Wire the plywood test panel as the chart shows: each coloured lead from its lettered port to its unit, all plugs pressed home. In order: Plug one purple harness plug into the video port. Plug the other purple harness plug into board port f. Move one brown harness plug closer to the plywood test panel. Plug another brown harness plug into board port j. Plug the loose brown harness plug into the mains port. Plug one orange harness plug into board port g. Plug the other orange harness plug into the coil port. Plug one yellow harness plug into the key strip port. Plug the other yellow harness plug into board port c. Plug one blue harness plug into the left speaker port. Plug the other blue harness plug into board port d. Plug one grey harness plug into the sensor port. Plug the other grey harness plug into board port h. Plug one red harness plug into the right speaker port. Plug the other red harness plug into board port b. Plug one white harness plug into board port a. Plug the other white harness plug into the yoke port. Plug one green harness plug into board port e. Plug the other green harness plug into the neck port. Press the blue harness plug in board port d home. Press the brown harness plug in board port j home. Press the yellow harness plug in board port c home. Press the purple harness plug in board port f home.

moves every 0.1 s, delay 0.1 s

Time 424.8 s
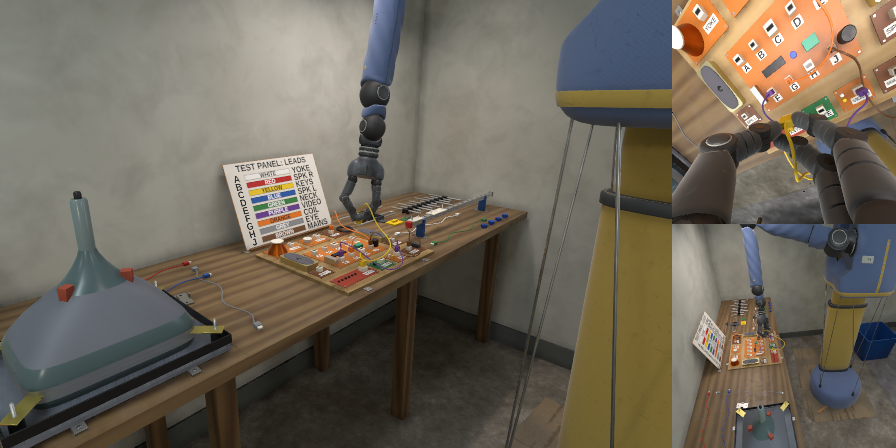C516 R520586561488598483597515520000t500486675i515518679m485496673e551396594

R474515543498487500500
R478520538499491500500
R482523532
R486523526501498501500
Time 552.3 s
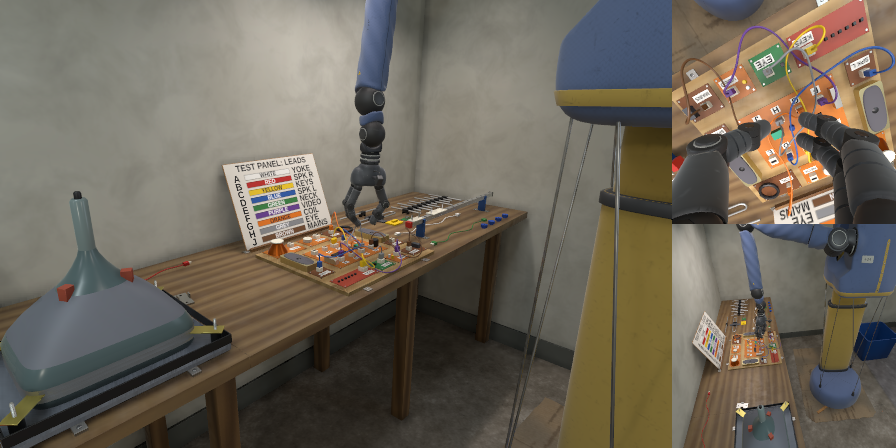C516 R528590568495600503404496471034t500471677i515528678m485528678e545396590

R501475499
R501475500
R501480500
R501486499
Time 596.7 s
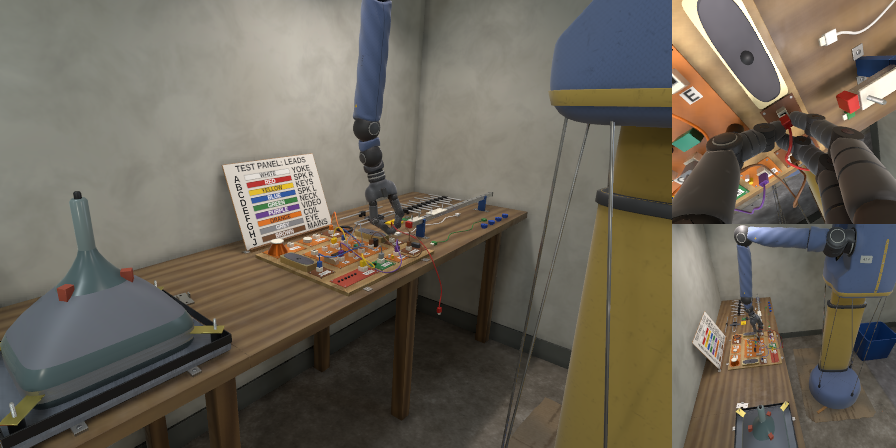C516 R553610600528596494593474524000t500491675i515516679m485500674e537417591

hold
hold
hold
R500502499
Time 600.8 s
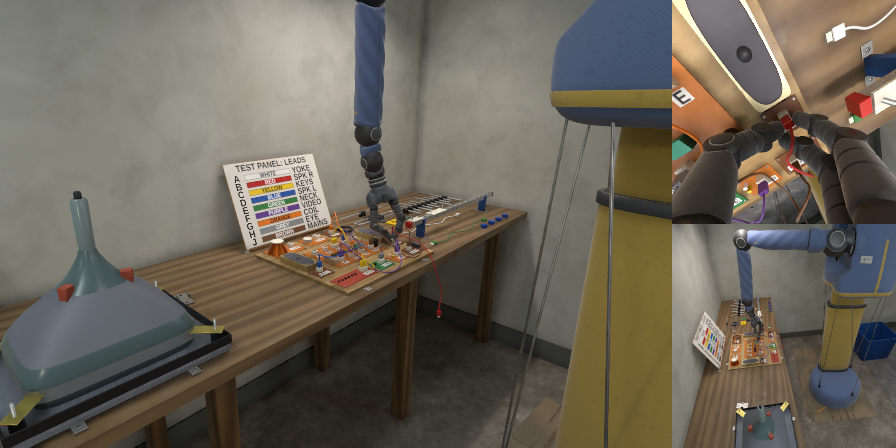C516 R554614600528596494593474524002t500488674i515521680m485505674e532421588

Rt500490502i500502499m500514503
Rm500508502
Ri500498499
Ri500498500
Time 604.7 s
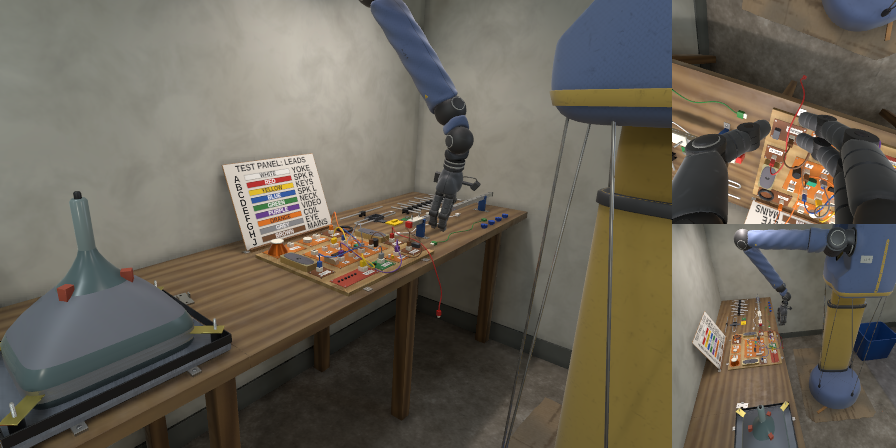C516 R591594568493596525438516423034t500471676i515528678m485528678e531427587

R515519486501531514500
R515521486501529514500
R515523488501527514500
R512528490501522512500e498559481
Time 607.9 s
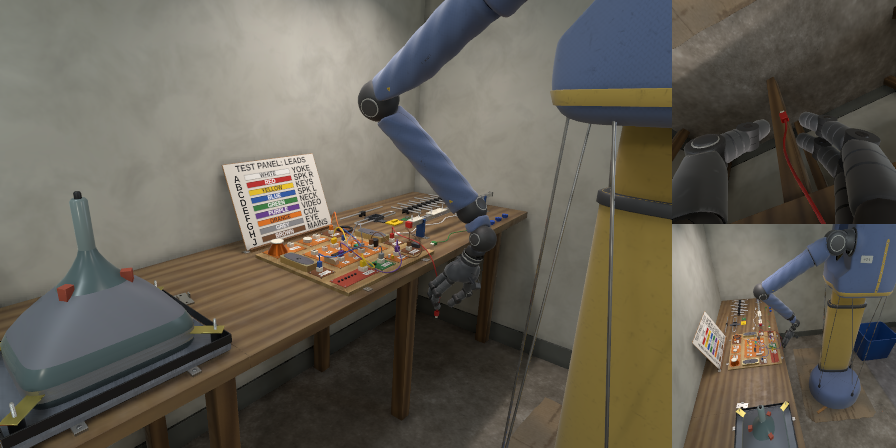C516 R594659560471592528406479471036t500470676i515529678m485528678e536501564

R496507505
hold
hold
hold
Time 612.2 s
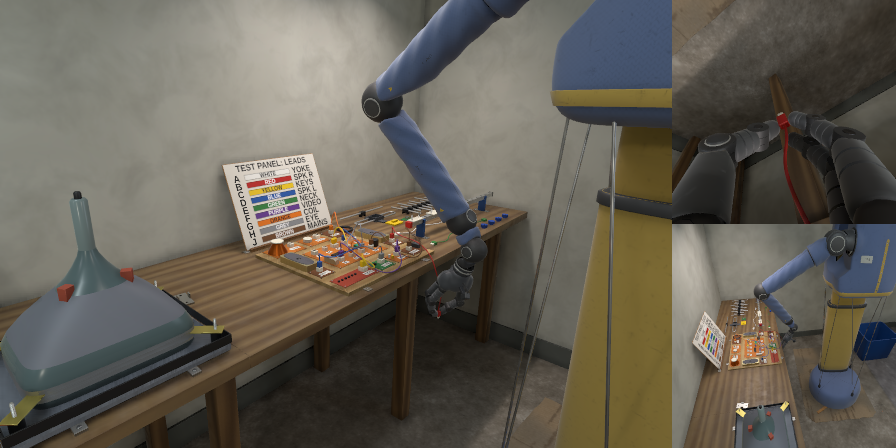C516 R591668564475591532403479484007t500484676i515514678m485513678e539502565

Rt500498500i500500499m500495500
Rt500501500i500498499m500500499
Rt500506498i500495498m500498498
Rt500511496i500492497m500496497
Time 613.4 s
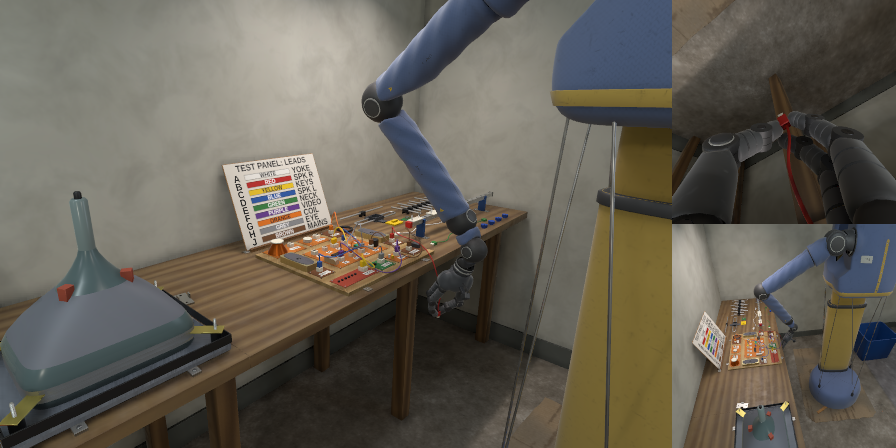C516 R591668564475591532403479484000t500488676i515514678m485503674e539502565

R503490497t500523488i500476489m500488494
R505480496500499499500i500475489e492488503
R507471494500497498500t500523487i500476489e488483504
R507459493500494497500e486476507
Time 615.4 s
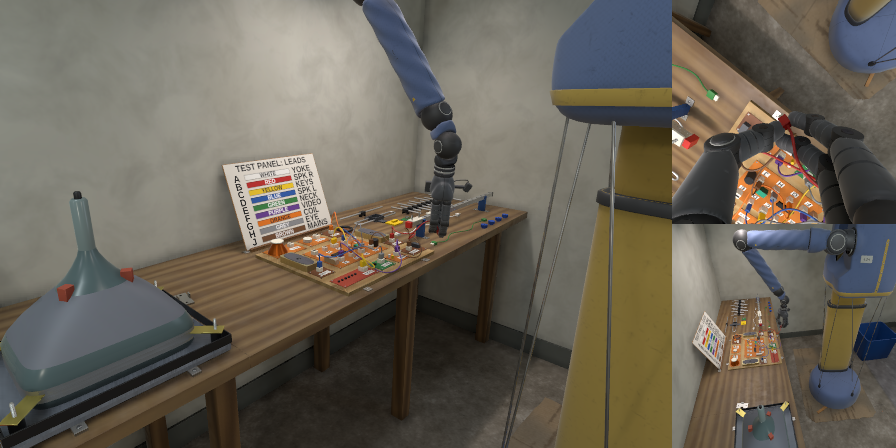C516 R580595562501599513496513401000t500490675i515514679m485500673e530416586

R468485509494469489500e513454503
R467486509493469490500
R467486509493469491500
R468486509492469491500
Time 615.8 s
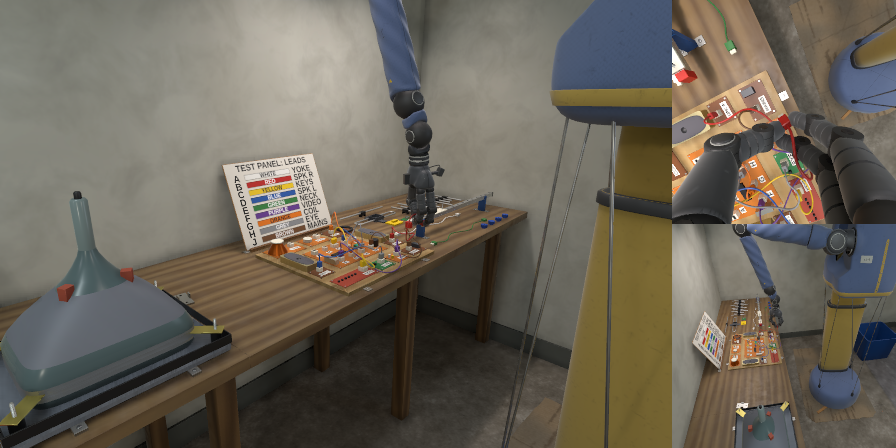C516 R567589565511599506541501409000t500490675i515514679m485500673e534399587

R466487508491469492500
R463490508490469493500
R461494509490469493500
R458498509489469494500
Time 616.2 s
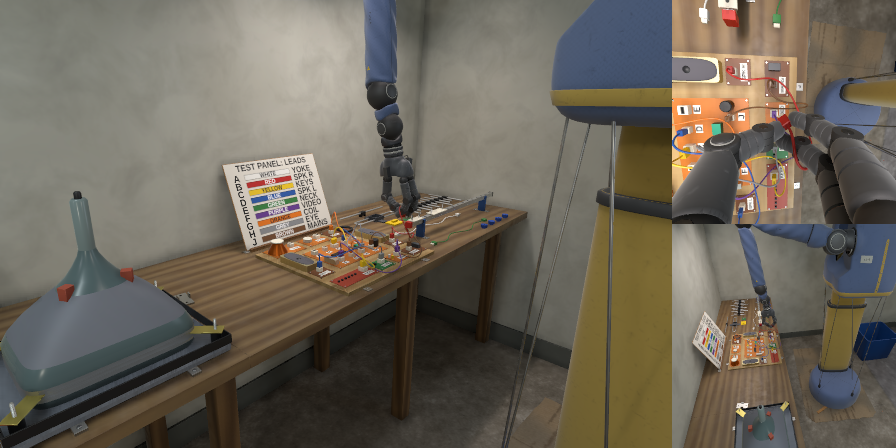C516 R552584569520598499576484437000t500490675i515514679m485500673e535391585

R456501509488469494500
R454504508487469495500
R453505508487470496500
R453505509487470497500
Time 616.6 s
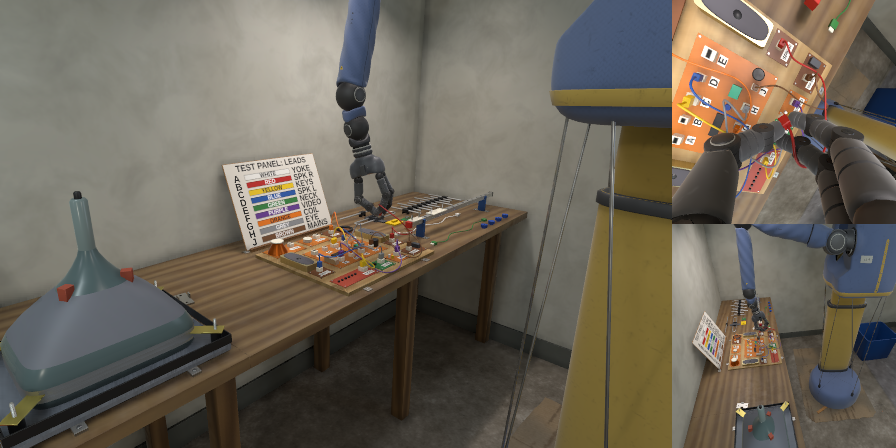C516 R533585573529595492593470480000t500490675i515514679m485500673e532395584

R454505509486471497500
R455509507487475497500
R456513507490480498500
R458518505493486500500
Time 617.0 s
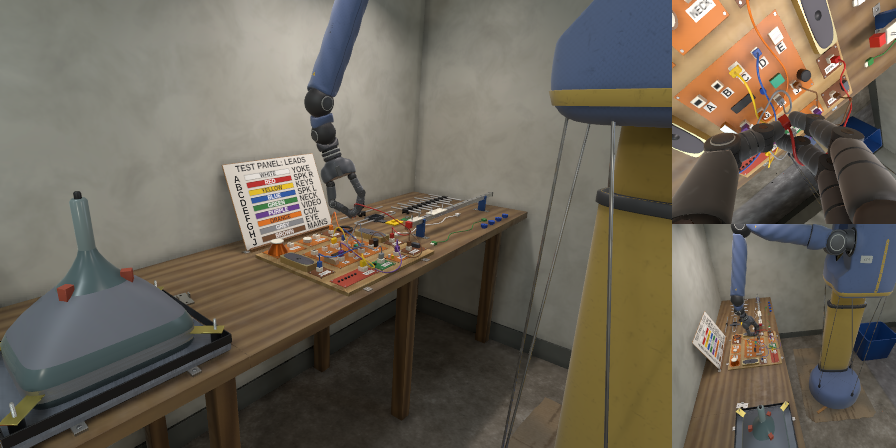C516 R514589576537592486592466520000t500490675i515514679m485500673e527405583

R460522504496492500500
R465523503
R472521502500499500500
R481515501
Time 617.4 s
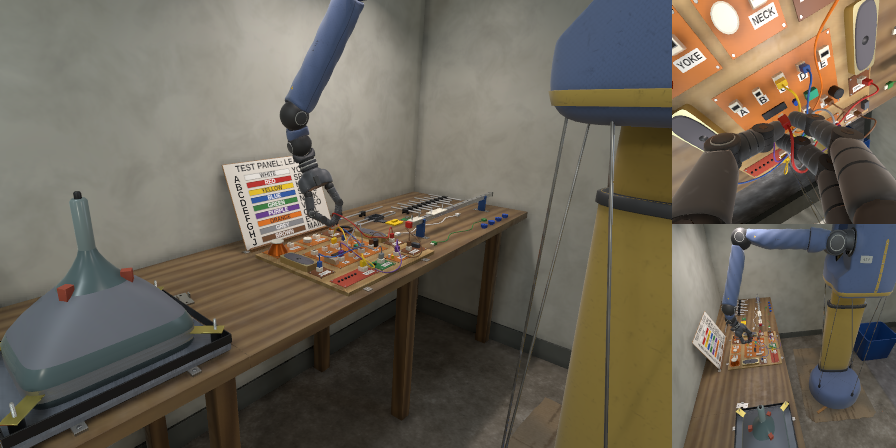C516 R499597578539591485590466528000t500490675i515514679m485500673e523421582

R488510500
R495504501
hold
R501500499501500501500
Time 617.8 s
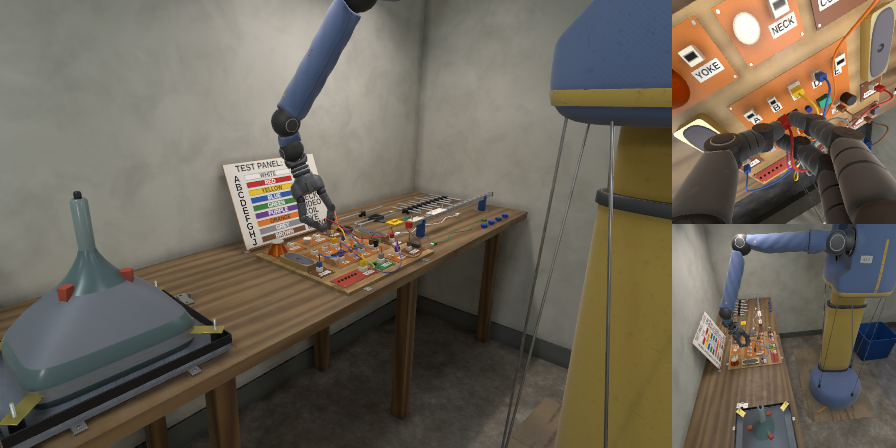C516 R495600578539591485590467528000t500490675i515514679m485500673e523425581

hold
hold
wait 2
R502500501
hold
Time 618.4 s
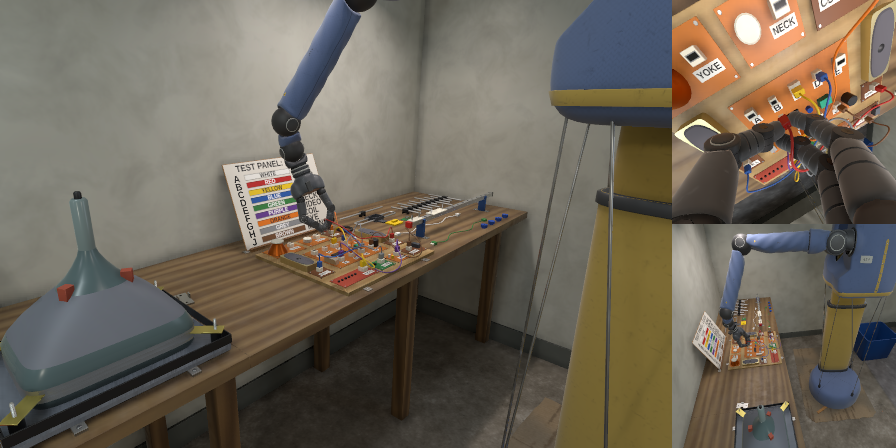C516 R495600578538591486590467528000t500490675i515514679m485500673e523425581

R502500501
hold
hold
hold
R500506500500501499500
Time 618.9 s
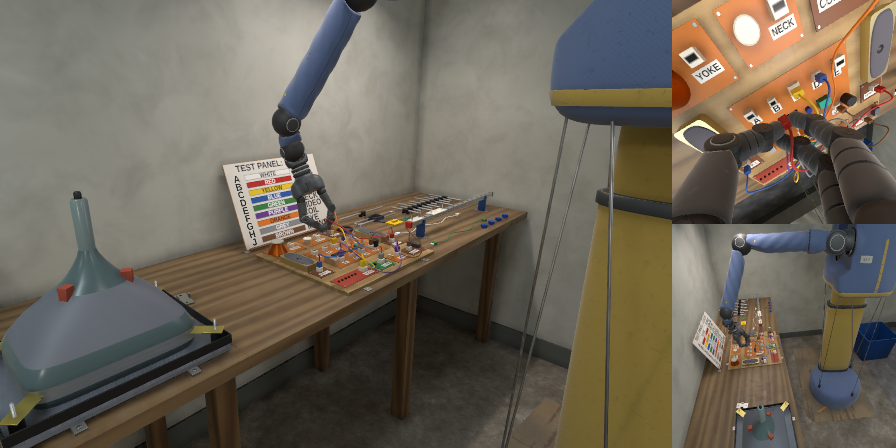C516 R495600578538591486590467528000t500490675i515514679m485500673e523425581

R499514500501501498500
R498521499502501497500
R498522499502502497500
R501518499
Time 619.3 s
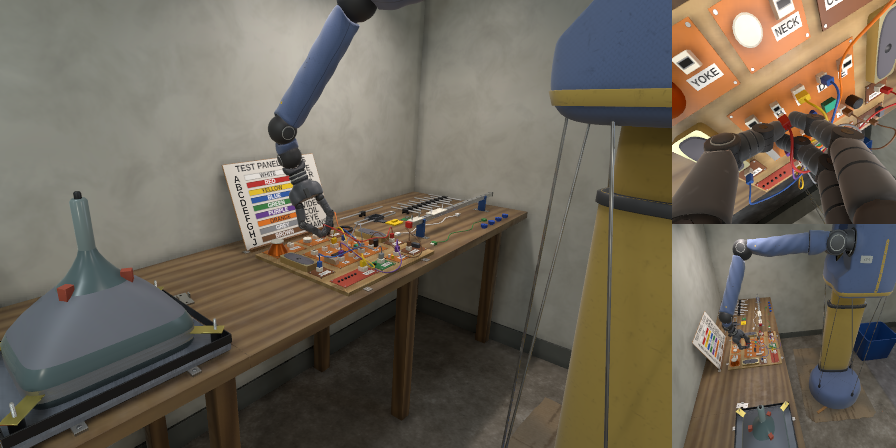C516 R494607578541590487589463526000t500490675i515514679m485500673e521436580

R502511499501500500500
R502504499
R502501499
hold
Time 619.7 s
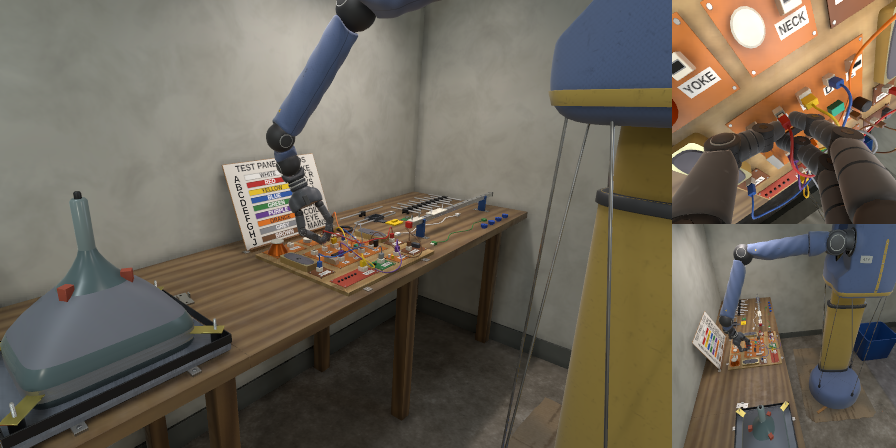C516 R494610578542590487589462525000t500490675i515514679m485500673e521438579

hold
R502501500
R502502499
R502503499
R503502499
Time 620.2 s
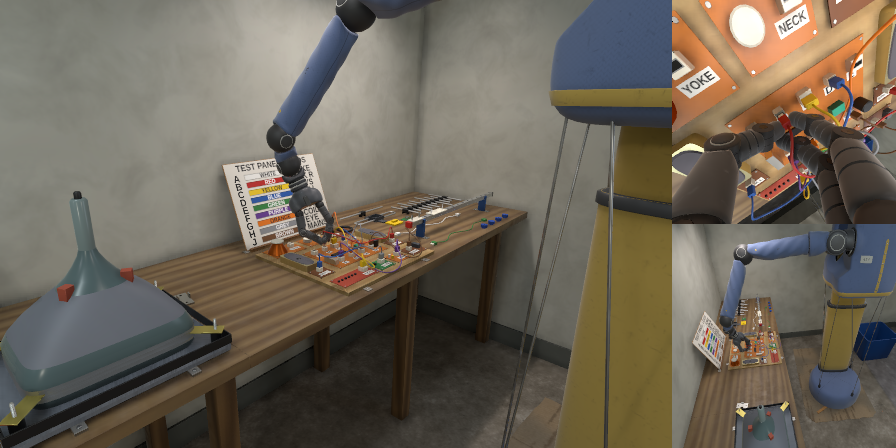C516 R495611578542590487589462525000t500490675i515514679m485500673e521439579

R503502499
R502503499
hold
R501500500
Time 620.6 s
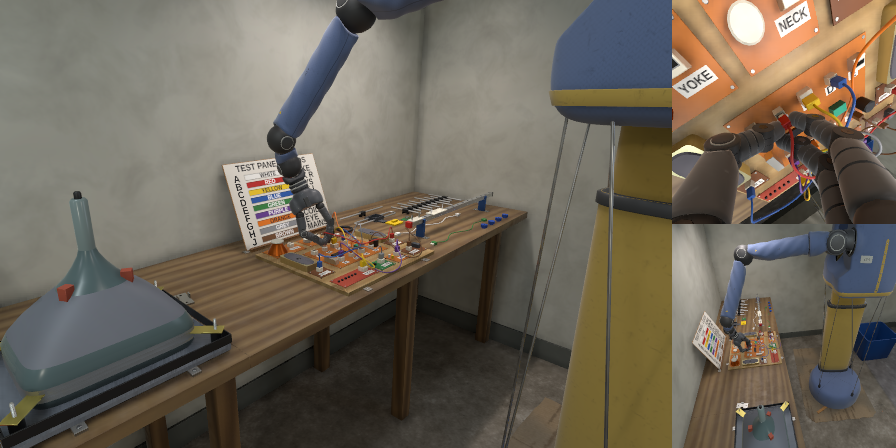C516 R495612578542590487589462525000t500490675i515515679m485500673e521440579

hold
hold
hold
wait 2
R502502499
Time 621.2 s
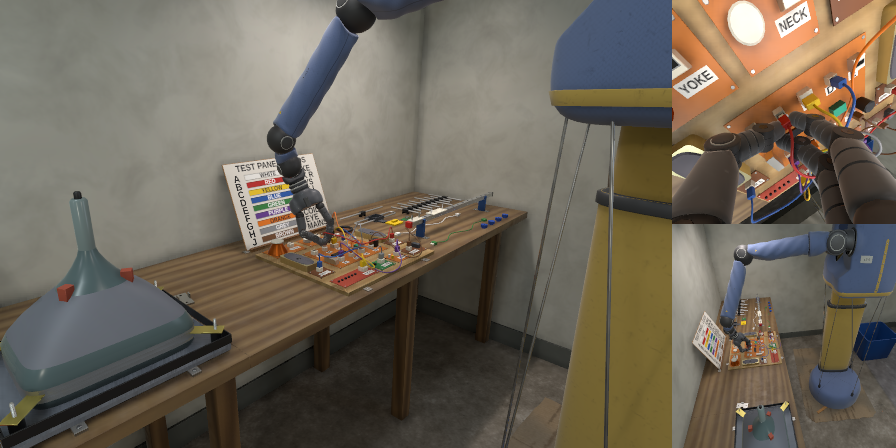C516 R495612578542590487589462525000t500490675i515515679m485500673e521439579

R502504499
R501505500
R501506500
R502507499
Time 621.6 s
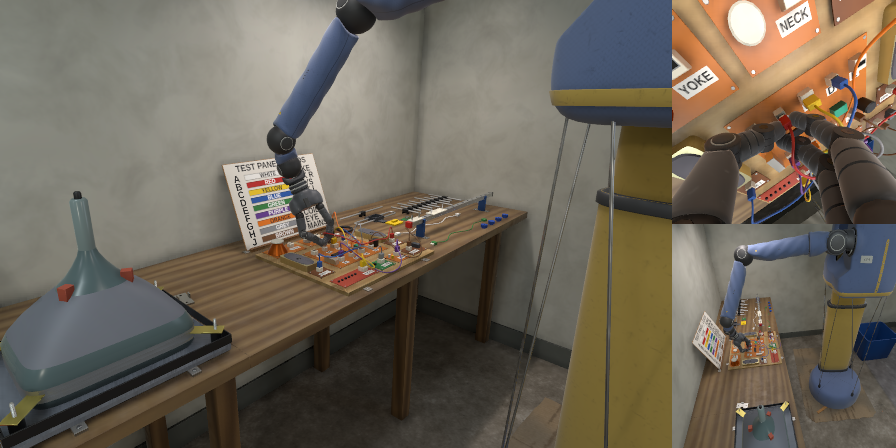C516 R495612578541590487589462525000t500491674i515515679m485500673e521441579

R502508499
R502509500
R503509499t500520489i500473488m500490495
hold
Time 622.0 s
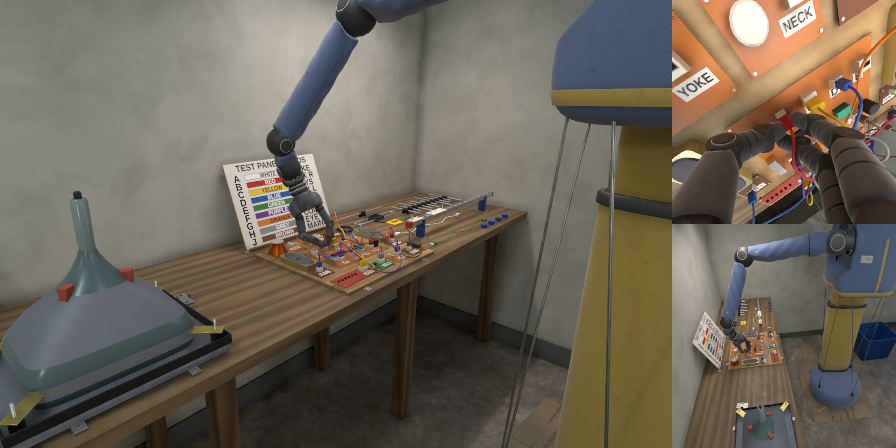C516 R495614578542590487589462525000t500492674i515516679m485500673e521443578

R503505500
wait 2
R503503500
R503502500
R503501500
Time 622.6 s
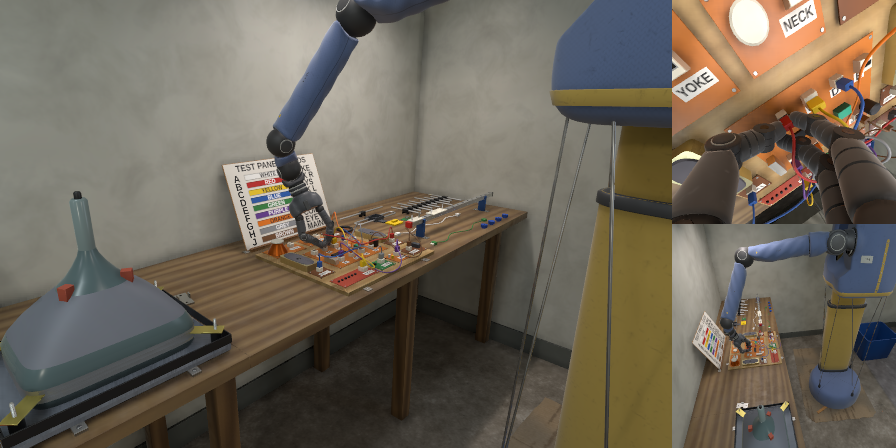C516 R495614578541590488589462525000t500491674i515516679m485500673e521442578

R503499500t500515492i500479491m500492496
Rt500505498i500493498m500497499
Rt500499500i500501500m500501500
Rt500499500i500502500m500502500
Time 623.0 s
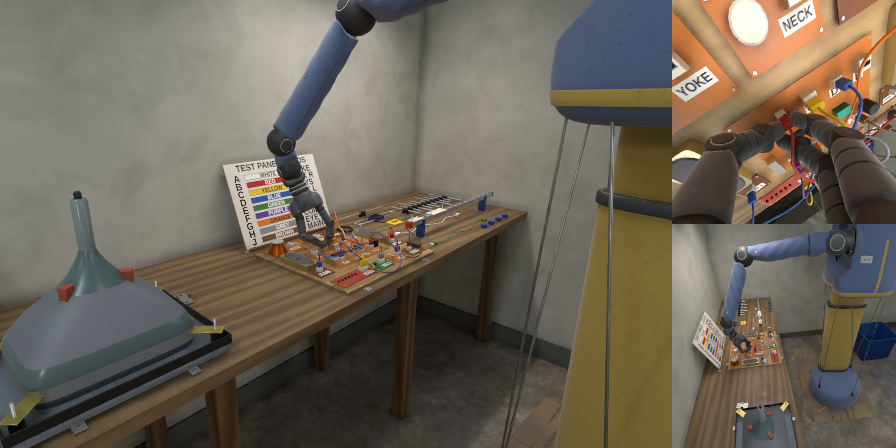C516 R495614578541590487589463525000t500490674i515516679m485500674e521441579

Rt500498499i500503499m500504500
Rt500497499i500504499m500505500
Rt500488501i500508499m500516503
R501500500t500485502i500505500m500517504
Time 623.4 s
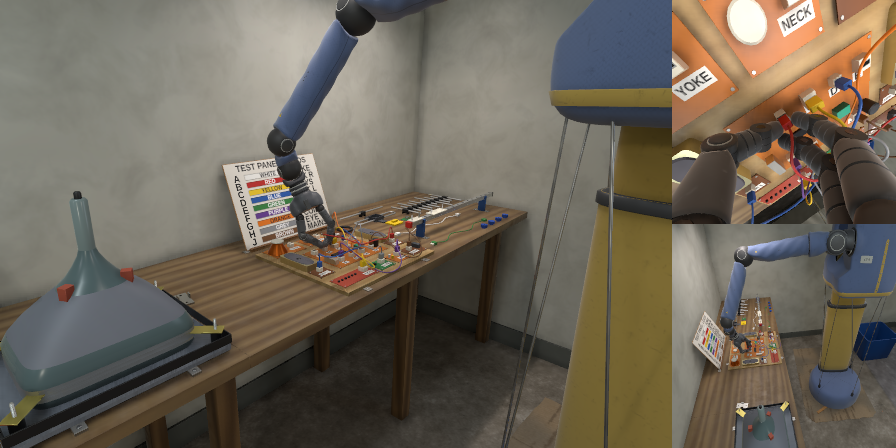C516 R495614578541590487589462525003t500486674i515520678m485505673e521441579

Rt500489503m500514504
Rt500497501m500508502
Ri500499500m500504501
hold
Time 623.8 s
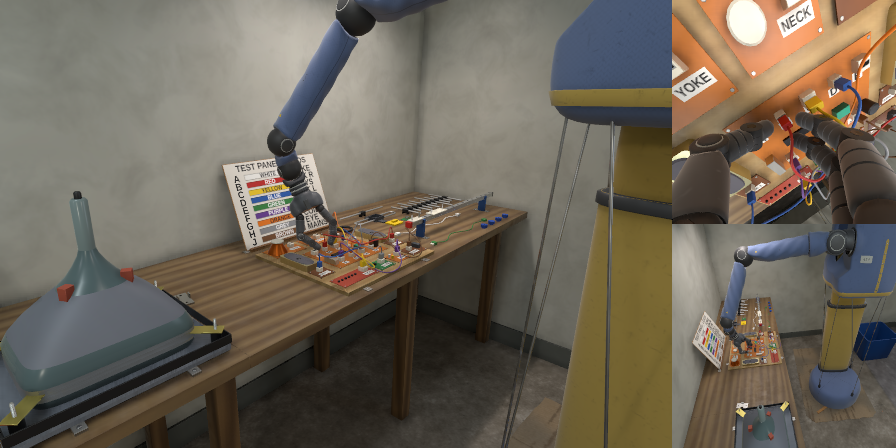C516 R495614578541590487589462525024t500475676i515524679m485521678e521441579

hold
Rt500500501m500501500
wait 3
R500497500
R498492501t500499500
R496484502
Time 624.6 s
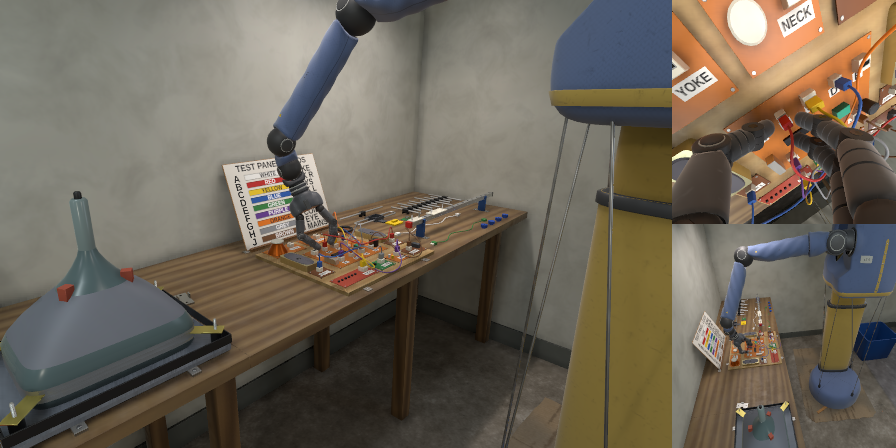C516 R495613578541590487589463525024t500476677i515523678m485523678e521440579

R494477502
R494467502
R494460502
R496453502
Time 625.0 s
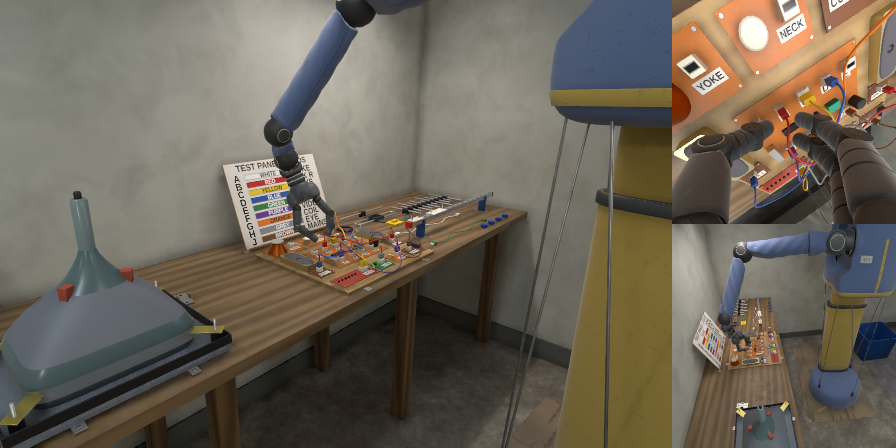C516 R492602579541590488589463525025t500475677i515523678m485523678e522430580

R499451501
R501455500
R502463500
R502474500
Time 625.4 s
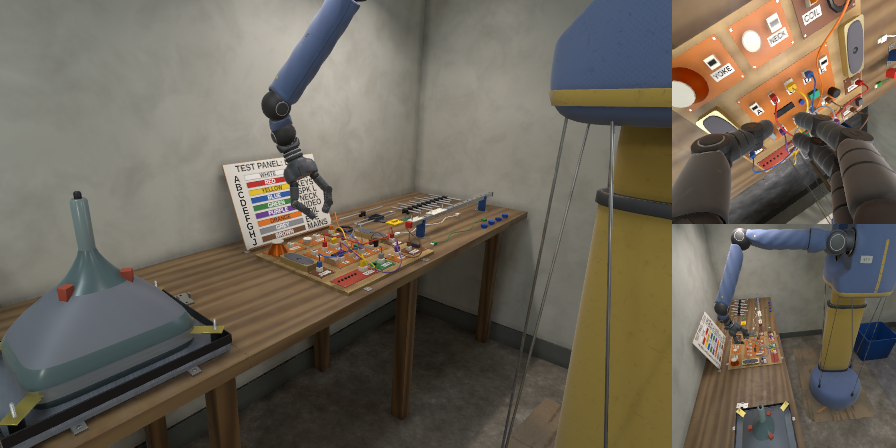C516 R491583579541590488589463525025t500475677i515523678m485523678e524413582

R501484500
R501493500
R502498500
hold
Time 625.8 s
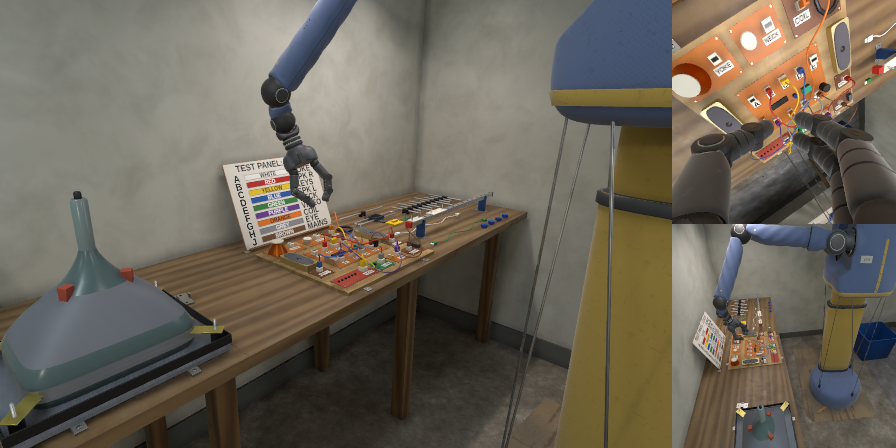C516 R491577579541590487589463525025t500475677i515523678m485523678e525410582

hold
Ri500501500m500501500
Rt500491503i500510503m500510503
Rt500473506i500531505m500528505
Rt500447503i500547503m500550503
Rt500444497i500555497m500552499
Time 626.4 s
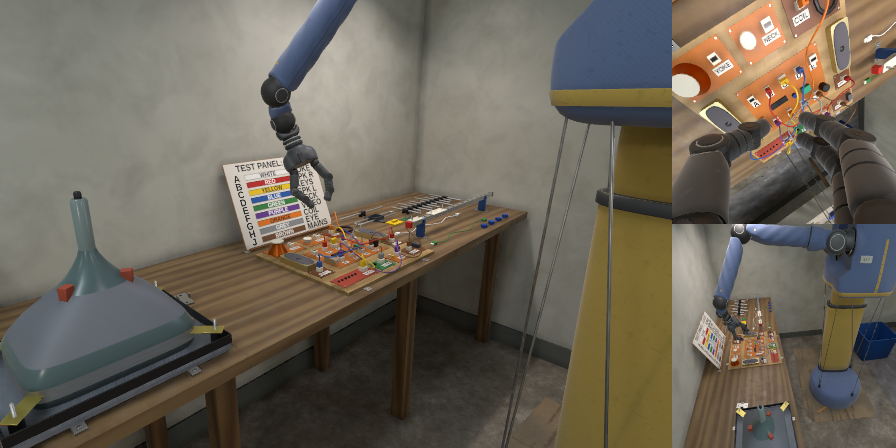C516 R491577579541590487589462525061t500458682i515542683m485541682e525410582

Rt500463495i500539495m500536496
Rt500482495i500522495m500522495
Rt500492497m500510497
hold
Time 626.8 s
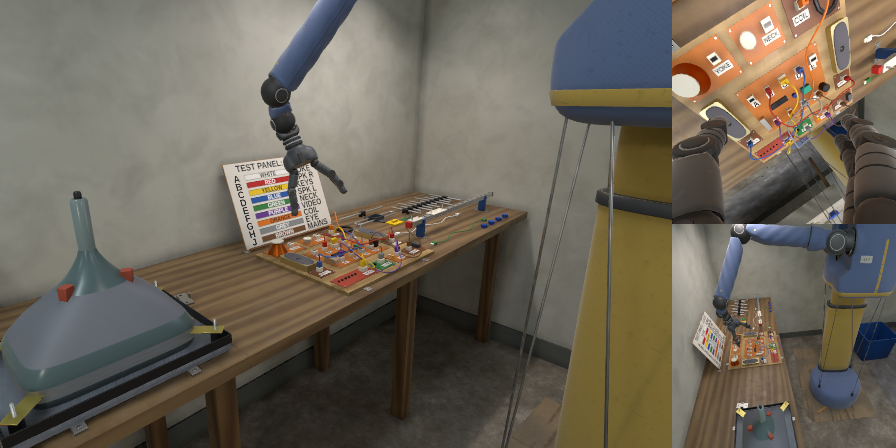C516 R491577579542590487589462525152t500410678i515589679m485587679e525410582

Rt500503499i500497499m500497499
R504501501501503500500t500512500i500488500m500489500
R507502503503506501500t500512500m500489500
R512503506506512502500t500511499i500489499m500489499
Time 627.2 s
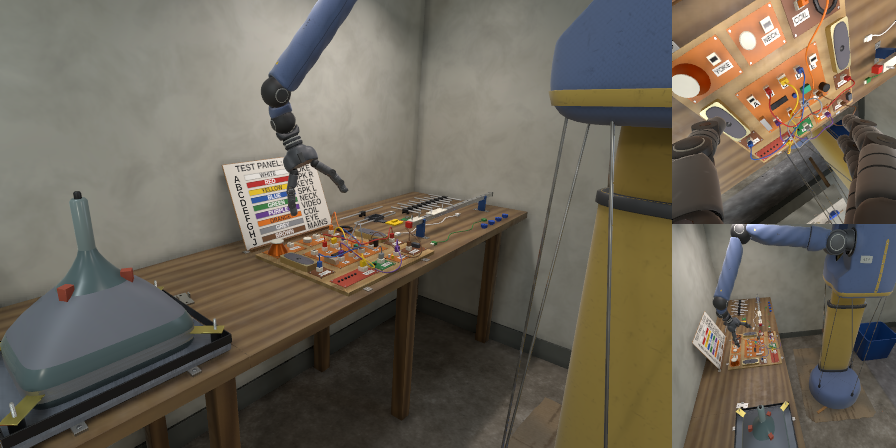C516 R491577579541590487590462522143t500416677i515582679m485582679e525409582

R517504510509517502500t500508499i500490499m500490499
R522506513511523503500t500506500i500489500m500489500
R525508514512527504500t500506500i500488500m500488500
R527508516512529504500t500506500i500488500m500488500
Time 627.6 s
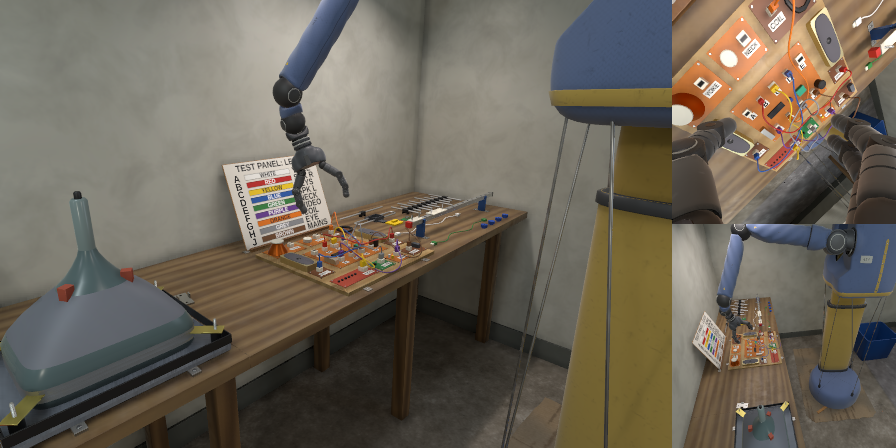C516 R498580584535593489593464492119t500426677i515569678m485569678e529402584

R528508515511529504500t500507500i500488500m500488500e512491507
R527508516510529505500t500508500i500488500m500488500
R528509516510529505500t500509500i500488500m500488500
R528509516509530505500t500509500i500488496m500488496
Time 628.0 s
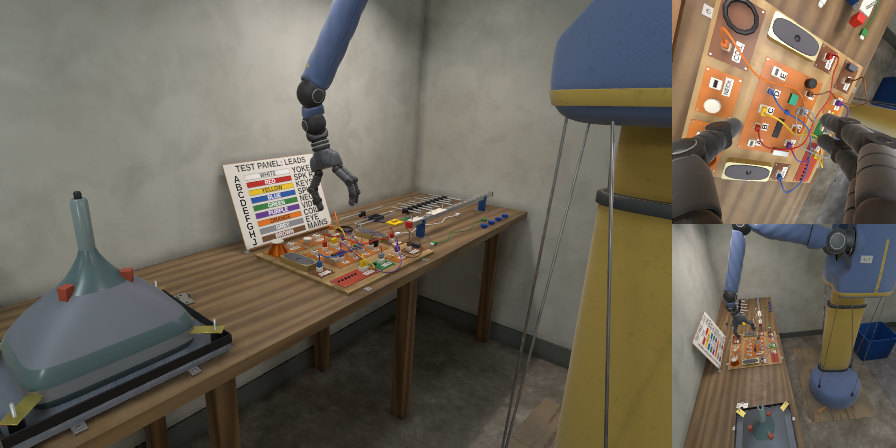C516 R509583590526596492582473449096t500435677i515554678m485554678e534398586

R527508515509530505500t500509500i500488490m500488490
R527508515508530505500t500509500i500487484m500487484
R527508515507530505500t500509500i500489486m500489486
R527508516506530506500t500511494i500489492m500490492
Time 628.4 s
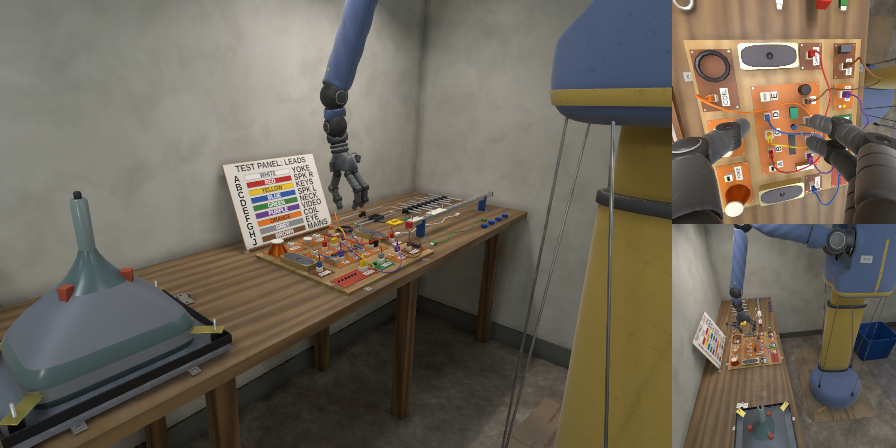C516 R520587597517598495553486417067t500446677i515536665m485536665e537396588

R527509516506531506500t500512489i500497497m500497497e510503507
R527509516505531506500t500512485i500495499m500495499
R526508514504530506500t500512488
R524507513503526506500t500510492m500497500
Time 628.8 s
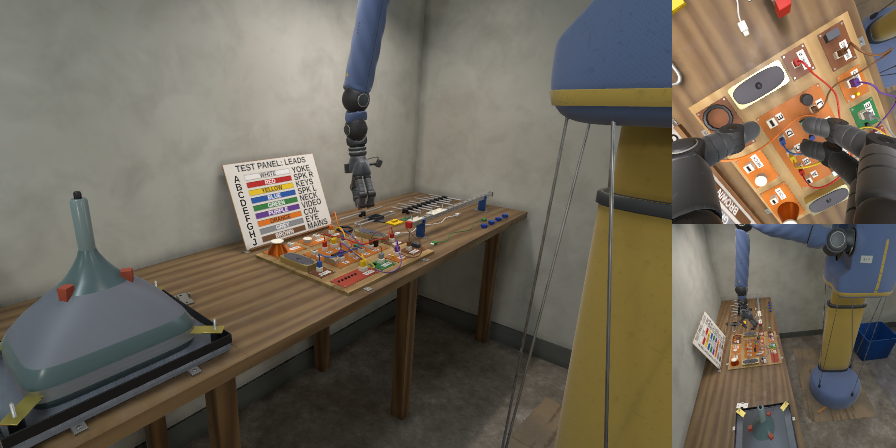C516 R529590603509600497518496402047t500460666i515530660m485530660e541396590

R519506511503522505500t500507497
R514505507502516504500t500498503i500496499m500496499
R509503504501510502500t500494502i500499500m500499500
R505501502t500503499
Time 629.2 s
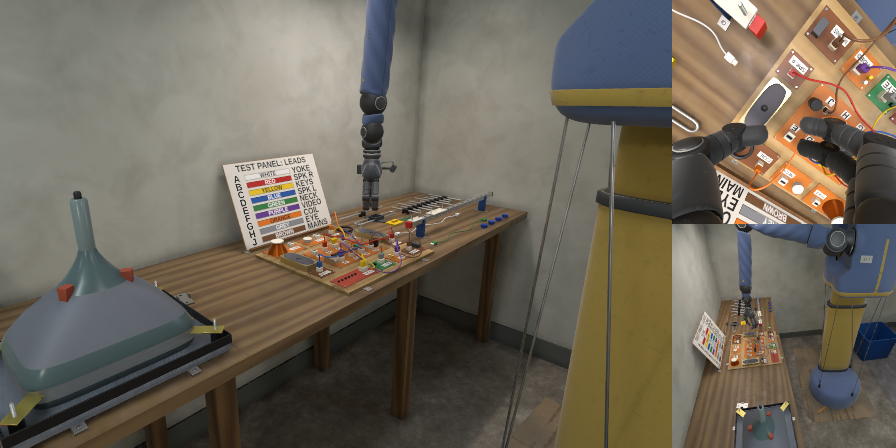C516 R537593608501600500484500401035t500468661i515526660m485526660e542398592

Rt500505498m500502501
Rt500505498i500501500
Rm500501500
hold
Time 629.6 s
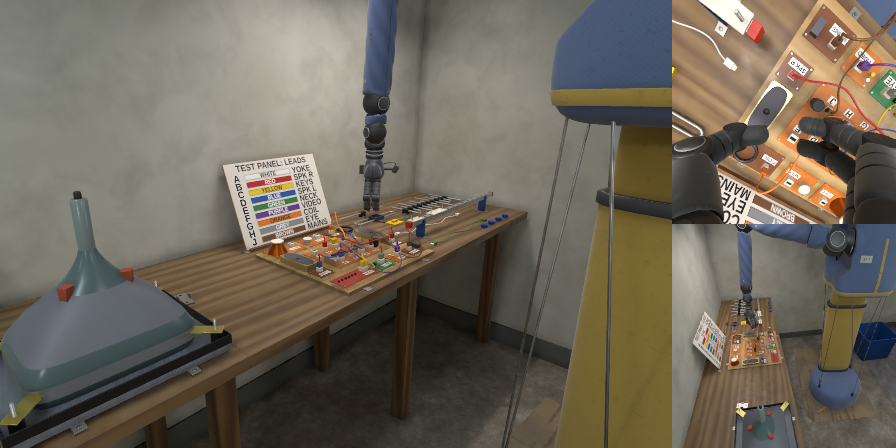C516 R538593608501600500482500402033t500471658i515527660m485527660e543398592

hold
R500500499
R500501498
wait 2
R500500499
hold
B496499500
